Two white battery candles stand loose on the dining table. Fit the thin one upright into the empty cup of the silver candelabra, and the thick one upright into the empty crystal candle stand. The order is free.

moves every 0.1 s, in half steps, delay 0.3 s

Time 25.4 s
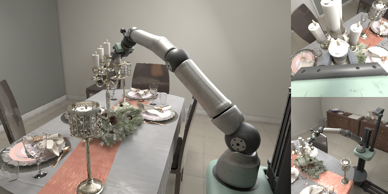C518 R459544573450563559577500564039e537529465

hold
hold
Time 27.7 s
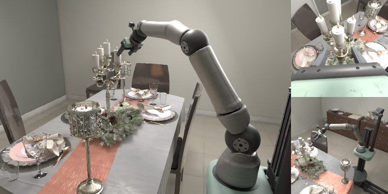C518 R472536557450563559577500564070e548510446

hold
hold
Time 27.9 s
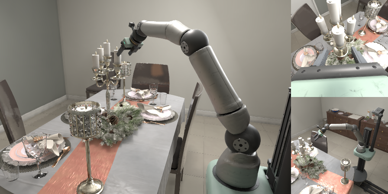C518 R472536557450563559577500564070e548510446

done
